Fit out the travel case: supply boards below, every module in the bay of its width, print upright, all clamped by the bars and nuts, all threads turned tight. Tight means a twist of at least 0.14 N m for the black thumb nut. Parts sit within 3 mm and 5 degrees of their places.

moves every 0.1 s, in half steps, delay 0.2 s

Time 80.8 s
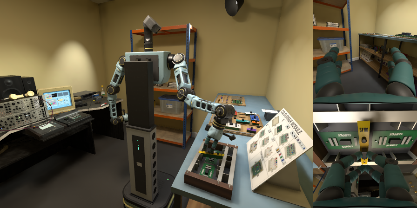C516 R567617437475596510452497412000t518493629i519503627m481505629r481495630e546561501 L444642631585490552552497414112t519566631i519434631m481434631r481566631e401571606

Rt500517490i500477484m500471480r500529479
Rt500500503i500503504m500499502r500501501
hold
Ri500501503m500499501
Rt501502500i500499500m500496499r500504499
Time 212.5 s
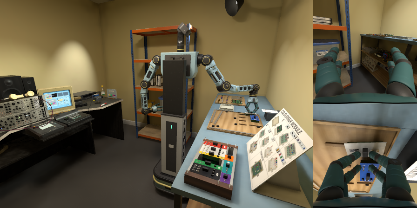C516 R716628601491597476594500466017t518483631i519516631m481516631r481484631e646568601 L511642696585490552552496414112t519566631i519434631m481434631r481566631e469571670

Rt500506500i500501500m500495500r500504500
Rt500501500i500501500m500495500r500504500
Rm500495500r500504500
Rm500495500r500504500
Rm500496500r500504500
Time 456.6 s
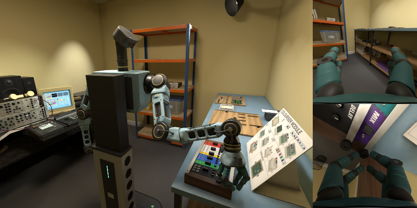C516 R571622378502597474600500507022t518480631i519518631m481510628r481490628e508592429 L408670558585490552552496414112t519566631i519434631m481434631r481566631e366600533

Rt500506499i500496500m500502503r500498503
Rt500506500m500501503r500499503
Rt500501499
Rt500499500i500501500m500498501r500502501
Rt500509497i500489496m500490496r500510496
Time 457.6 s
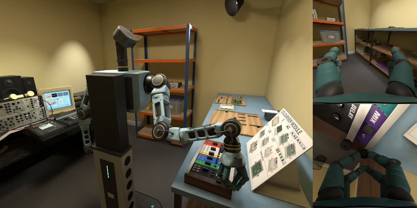C516 R571622378502597474600500507013t518484630i519514630m481505627r481495627e508592429 L408670558585490552552496414112t519566631i519434631m481434631r481566631e366600533

R499496502500524500500
R497496503499534498500
R497496503499542498500
R495496504500546500500
R495498504500546500500
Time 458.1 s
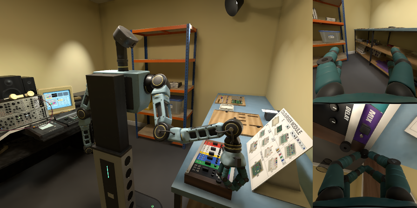C516 R570622378498597474600500490014t518484631i519514630m481505627r481495627e510592430 L408670558585490552552496414112t519566631i519434631m481434631r481566631e366600533

R495496504500548500500
R497496503500542500500
R497496503500532500500
R499496502500522500500
R499496502500518500500
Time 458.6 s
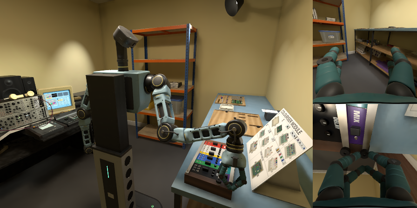C516 R569622378490597477591500459014t518484631i519514630m481505627r481495627e514593431 L408670558585490552552496414112t519566631i519434631m481434631r481566631e366600533

R499496502500516500500
R499498502500516500500
R499498502500516500500
R499496502500518500500
R499496502500518500500
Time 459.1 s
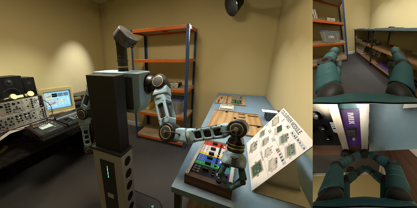C516 R569622378487597478586500450014t518484631i519514630m481505627r481495627e516593431 L408670558585490552552496414112t519566631i519434631m481434631r481566631e366600533

R499496502500516500500
R499496502500516500500
R499496502500516500500
R499496502500516500500
R499496502500516500500
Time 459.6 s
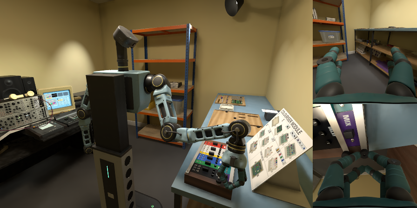C516 R568622378484597480580500440014t518484631i519514630m481505627r481495627e518592432 L408670558585490552552496414112t519566631i519434631m481434631r481566631e366600533

R499496502500516500500
R499496504500516500500
R499496504499516498500e497492490
R499498504499518498500e488486480
R499498502500514500500
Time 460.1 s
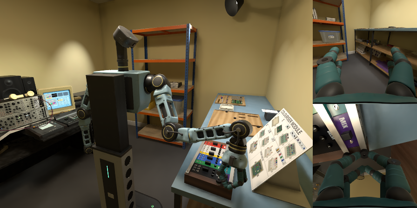C516 R568622379482597482573500432014t518484631i519514630m481505627r481495627e519592432 L408670558585490552552496414112t519566631i519434631m481434631r481566631e366600533

R498498501500510500500e491488484
hold
hold
hold
hold
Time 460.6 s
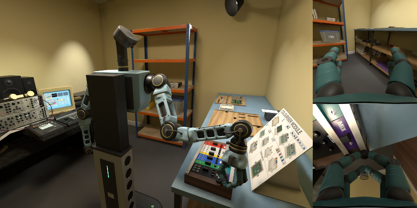C516 R568622379481597483568500427014t518484631i519514630m481505627r481495627e517590429 L408670558585490552552496414112t519566631i519434631m481434631r481566631e366600532

R498496501500508500500e498494492
R496498501500518500500i499470483e493488483
R494498502500528500500i499470483e488478472
R494498502500536500500i499470483e487472468
R492496502500542500500t501522490i499470483e487468468
R492496502500546500500i499470483e490470472
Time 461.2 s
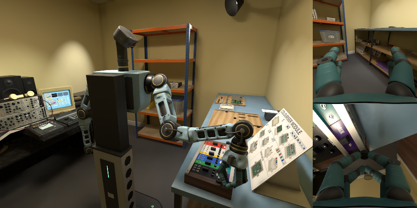C516 R568622380479597485558500419013t518485630i519514630m481505627r481495627e516587426 L408670558585490552552496414112t519566631i519434631m481434631r481566631e365600533

R493498504500546500500i499470483e493472475
R495498505500544500500i499470483e497476480
R497498505500530500500i499470483
Ri499470483
Ri499470483
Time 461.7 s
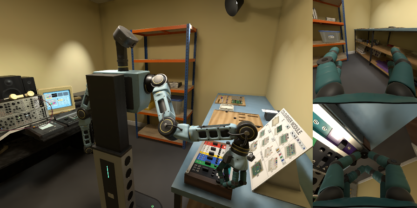C516 R567622380475597492530500405013t518485630i519514630m481505627r481495627e515582421 L408670558585490552552496414112t519566631i519434631m481434631r481566631e366600532

Ri499470483
Ri499470483
Ri499470483
Ri499470483
Ri499470483
R498496501i499470483
Ri499470483
Ri499470483
Ri499470483
Ri499470483
Ri499470483
Ri499470483
Rt500511496i499484493m500489494r500511494
Rt500501500i500501500m500501500r500501500
Rt500498500i500502500m500502500r500498500
Rt500497500i500503500m500503500r500497500
R501498502
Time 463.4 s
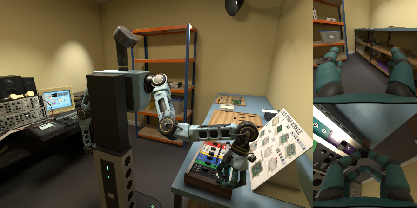C516 R567621380475597493529500404018t518482631i519516630m481508628r481493628e515582421 L408670558585490552552496414112t519566631i519434631m481434631r481566631e366600532

hold
Rm500503501r500496501
Rt500501500i500501500m500506502r500493502
Rt501500500m500508503r500492503
Rm500507502r500493502
Ri500501501
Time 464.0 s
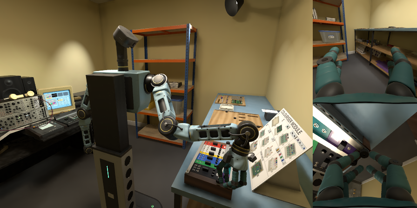C516 R567621380475597493529500404020t518481631i519518630m481514630r481486630e515582421 L408670558585490552552496414112t519566631i519434631m481434631r481566631e366600532

Rm500503501r500497501
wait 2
R499498502500494500500i500501500m500502500r500498500
R499496502500480500500
R501490498500446500500m500501500
R505488495500412500500
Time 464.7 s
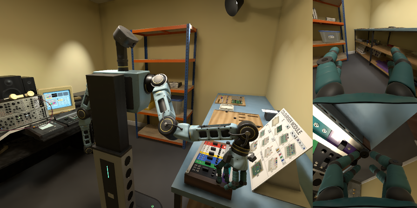C516 R567621380475597492532500405022t519481631i519519631m481519631r481481631e514582421 L408670558585490552552496414112t519566631i519434631m481434631r481566631e366600532

R508490492500386500500
R510496491500378500500
R511502493500374500500
R512508497502382499500
R510508499502416499500e465498499
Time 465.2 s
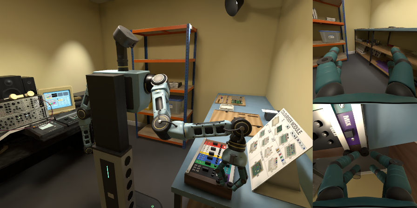C516 R569620378488596477589500454023t519481631i519520631m481519631r481480631e505578417 L408670558585490552552496414112t519566631i519434631m481434631r481566631e366600532

R506506500e486510508
R502504501500486500500
hold
hold
hold
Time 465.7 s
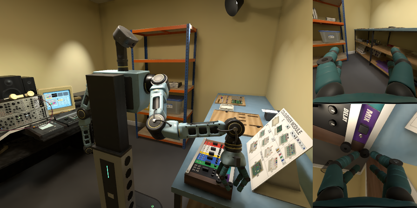C516 R570621378497597474599500490023t519481631i519520631m481519631r481480631e501578418 L408670558585490552552496414112t519566631i519434631m481434631r481566631e366600532

hold
Rt500505500i500495500m500496500r500504500
hold
Rt500505500i500495500m500496500r500504500
Rt500499499i500500499m500496500r500504500
Rt500499499i500500499m500496500r500504500
Rm500496500r500504500
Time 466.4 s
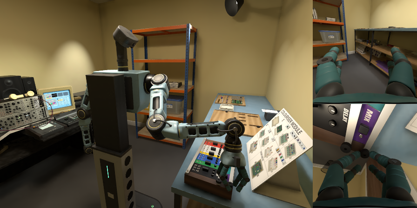C516 R570621378497597474599500490018t519483632i519518632m481515631r481484631e501578418 L408670558585490552552496414112t519566631i519434631m481434631r481566631e366600532

Rt500510497i500486495m500490496r500510496
Rt500518493i500474488m500480489r500520489
Rt500523490i500466482m500473483r500527483
Rm500478486r500522486
R501498502499504498500
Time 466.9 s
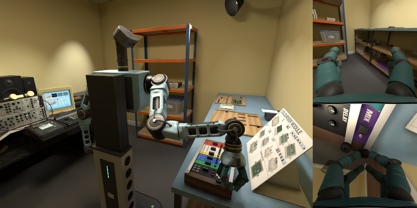C516 R570622378497597474599500490014t519485630i519515631m481505627r481494627e501578418 L408670558585490552552496414112t519566631i519434631m481434631r481566631e366600532

R498496501499510498500m500480487
R496496501499520498500
R496498501500528500500
R497498503500534500500
R497498503500538500500
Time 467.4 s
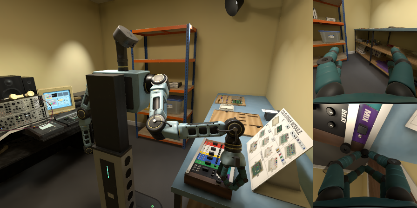C516 R570621378496597475598499482014t519485630i519515631m481505627r481495627e501579418 L408670558585490552552496414112t519566631i519434631m481434631r481566631e366600532

R495498504500538500500
R495496504500538500500
R495496504500538500500
R495498505500540500500
R497498505500532500500
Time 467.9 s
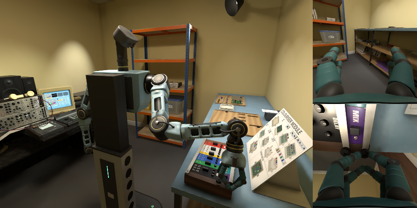C516 R569621378489597477590500457013t518485630i519514631m481505627r481495627e505580419 L408670558585490552552496414112t519566631i519434631m481434631r481566631e366600532

R497498505500520500500
hold
hold
hold
Rt500511496i500483493m500489495r500511495
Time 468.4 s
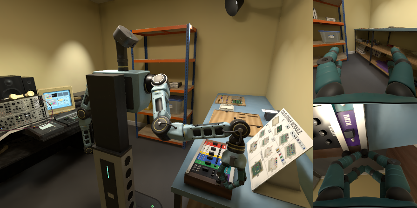C516 R568622378486597479582500442014t518485631i519515631m481505627r481494627e507581419 L408670558585490552552496414112t519566631i519434631m481434631r481566631e366600532

Rt500499500i500499500m500499500r500499500
Rt500498500i500502500m500502500r500498500
Rt500497500i500503500m500503500r500497500
hold
Rt500499500
Rt500501500
R501498502
hold
Rm500504501r500497501
hold
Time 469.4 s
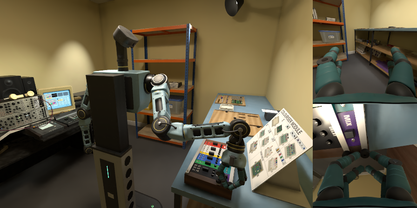C516 R568621379486597479581500442019t518483631i519518631m481509628r481491628e507581419 L408670558585490552552496414112t519566631i519434631m481434631r481566631e366600532

hold
R504478505498496501500t501499500i500501500m500503500r500497500
R510458514498484501500
R528444536500454500500r500498500
R547444560501424502500t500499500i500501500m500504501r500496501
R564450582501400502500t500499500i500501500m500505502r500495502
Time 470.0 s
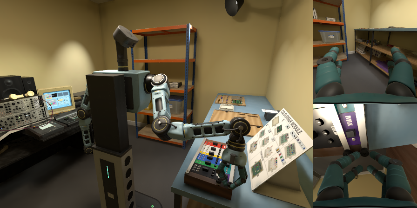C516 R570616380488597477587499450021t519482631i519519631m481513628r481487628e507580418 L408670558585490552552496414112t519566631i519434631m481434631r481566631e366600532

R571458592501386502500t500499500m500505502r500495502
R575466600502380501500t500499500i500501500m500504502r500496502
R574470602502380501500
R575474606502380501500r500498501
R573480608502380499500e533494499
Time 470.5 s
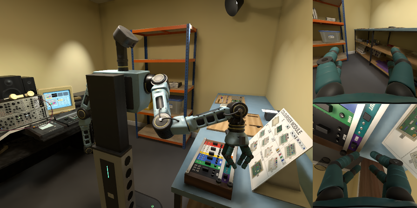C516 R585607399507597475596501527023t518480631i519520631m481519631r481481631e509575416 L408670558585490552552496414112t519566631i519434631m481434631r481566631e366600532

R572484611502378499500m500501500e539504506
R571486613502378499500e543502507
R569488614502378499500e553504512
R567490614502378499500e559504517
R564494613502380499500e563498518
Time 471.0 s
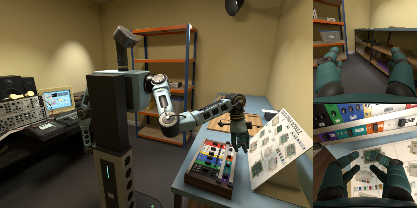C516 R601604422523597489540501592024t518480631i519520631m481520631r481480631e517574416 L408670558585490552552496414112t519566631i519434631m481434631r481566631e366600533

R560496614502380499500
R556498613502380499500
R554500612502380499500
R550502607502384499500
R546502599502392499500
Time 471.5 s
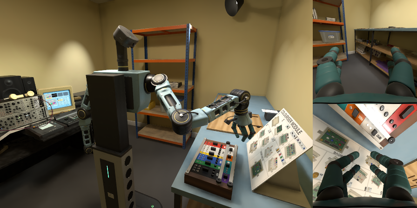C516 R614603446521597511454500589024t518480631i519520631m481520631r481480631e532571419 L408670558585490552552496414112t519566631i519434631m481434631r481566631e366600532

R537502581502410499500
R527500561501432498500
R514500536501460498500
hold
hold
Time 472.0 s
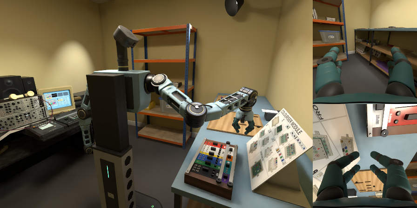C516 R621604462511597522412499548024t518480631i519520631m481520631r481480631e545566425 L408670559585490552552496414112t519566631i519434631m481434631r481566631e366600532

hold
hold
hold
hold
B504499500
B512496500
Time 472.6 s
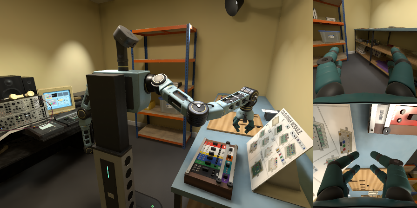C516 R621604463511597523410500544024t518480631i519520631m481520631r481480631e545566425 L408670558585490552552496414112t519566631i519434631m481434631r481566631e366600532

B522493500
B530490500
B538487500
B545485500
B552483500
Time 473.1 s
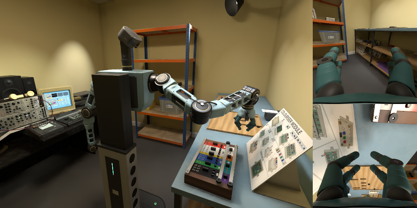C516 R630604472511597523410500544024t518480631i519520631m481520631r481480631e554566434 L416670568585490552552496414112t519566631i519434631m481434631r481566631e375600542

R501500502 B557481500
B562480500
B565479500
B568478499
B568477499
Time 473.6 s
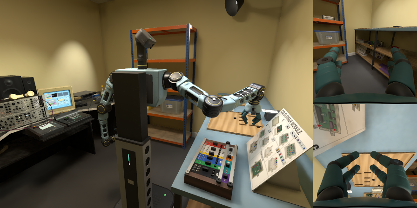C516 R655604498511597523410500544024t518480631i519520631m481520631r481480631e576566458 L441670594585490552552496414112t519566631i519434631m481434631r481566631e397600565

B568478500
B566478500
B564479500
B560481500
B554483500
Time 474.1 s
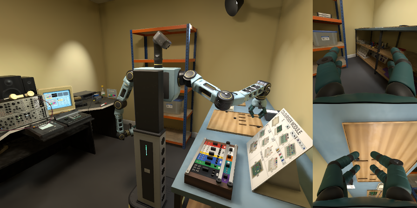C516 R681604525511597523410500544024t518480631i519520631m481520631r481480631e602566484 L467670621585491552551496414112t519566631i519434631m481434631r481566631e423600592

B548484500
B542486500
B534489500
B525491500
B517494500
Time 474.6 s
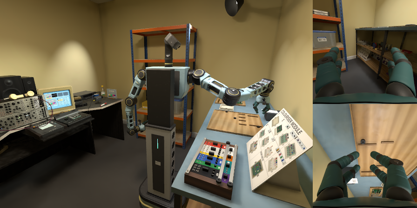C516 R697604541511597522410500544024t518480631i519520631m481520631r481480631e620566503 L483670637585491552551496414112t519566631i519434631m481434631r481566631e441600610

hold
hold
hold
hold
hold
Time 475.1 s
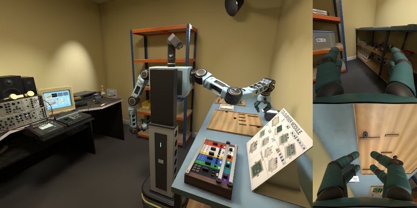C516 R699604544511597523410500544024t518480631i519520631m481520631r481480631e623566506 L486670640585490552551496414112t519566631i519434631m481434631r481566631e444600614

hold
hold
hold
hold
R498512501
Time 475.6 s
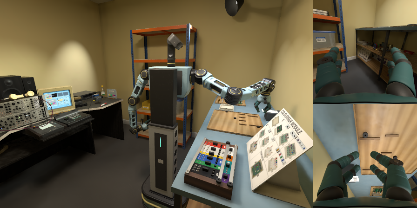C516 R699604544511597523410500544024t518480631i519520631m481520631r481480631e623566506 L486670640585490552551496414112t519566631i519434631m481434631r481566631e444600614

R496530501
R496554501
R494570502
R494580502
R494580502501498498500
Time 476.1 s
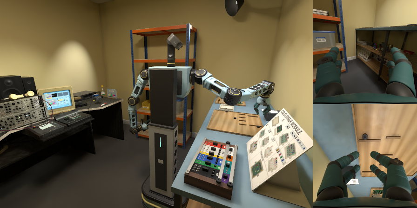C516 R699613544511597523410500544024t518480631i519520631m481520631r481480631e622568506 L486670640585490552551496414112t519566631i519434631m481434631r481566631e444600614

R494568500
R496550501
R496528501
hold
R498502501
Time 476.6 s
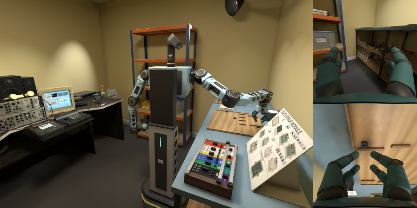C516 R698625544511597523410500543024t518480631i519520631m481520631r481480631e620572507 L486670640585490552551496414112t519566631i519434631m481434631r481566631e444600614

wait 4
R498498499
hold
hold
hold
R501512502
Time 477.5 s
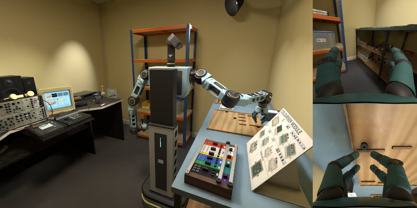C516 R698625544511597523410500543024t518480631i519520631m481520631r481480631e619572507 L486670640585490552551496414112t519566631i519434631m481434631r481566631e444600614

R501526504
R503536503
R501536504501502502500
R501532502
R498526501
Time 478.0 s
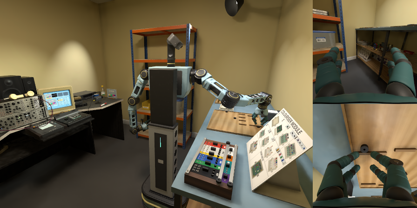C516 R699631544511597523410500543024t518480631i519520631m481520631r481480631e620573508 L486670640585490552551496414112t519566631i519434631m481434631r481566631e444600614

R498518501
hold
hold
hold
Rt500504500i500495500m500495500r500505500
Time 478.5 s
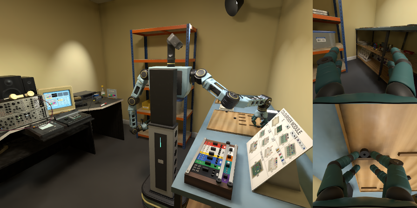C516 R699634545511597523410499544024t518480631i519520631m481520631r481480631e620574509 L486670640585490552551496414112t519566631i519434631m481434631r481566631e444600614

hold
Rt500504500r500505500
Rt500504500i500494500m500495500r500505500
Rt500504500m500495500r500505500
Rt500499500i500496499m500495500r500505500
Rt500499500i500498499m500495500r500505500
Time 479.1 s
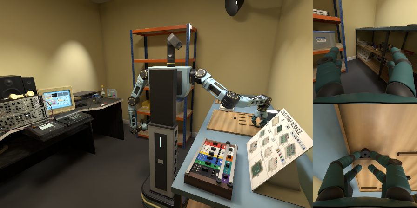C516 R698634545511597524410499544017t518485631i519518632m481513631r481487631e620574509 L485670640585490552551496414112t519566631i519434631m481434631r481566631e444600614

Rm500495500r500505500
Rm500495500r500505500
Rm500495500r500505500
Rt500502499i500495498m500497498r500503498
Rt500505498i500490497m500493496r500507496
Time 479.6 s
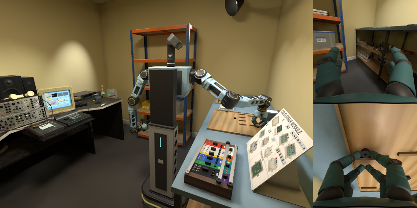C516 R698634545511597524410499544018t518484631i519519632m481507631r481493632e620574509 L486670640585490552551496414112t519566631i519434631m481434631r481566631e444600614

Rr500507496
R500498500t500505499
R500494500500500500500r500507497
R500488500t500504499i500493498m500495498r500506497
R498480501t500503499i500495499m500497499r500503499
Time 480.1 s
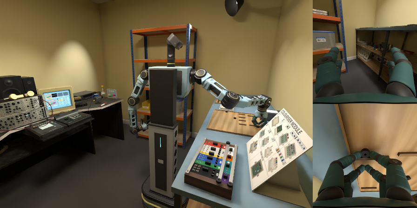C516 R699634544511597523410499544015t518485631i519517631m481506630r481494631e620574509 L486670640585490552551496414112t519566631i519434631m481434631r481566631e444600614

R498460499
R496438499
R488410495r500504498
R476392488
R449388475e464502477
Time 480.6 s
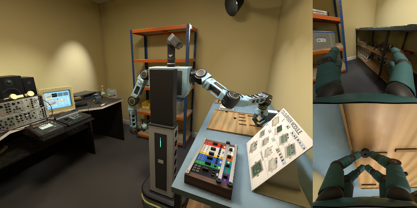C516 R698626544511597524410499544016t518485631i519517631m481507630r481494631e620572507 L486670640585490552551496414112t519566631i519434631m481434631r481566631e444600614

R424400457i500493498m500495498r500505498e442512470
R394430440t500504498i500492497r500506497
R373462425t500505498i500491497m500493497r500507497
R361486418501504502500
R360496412501506504500
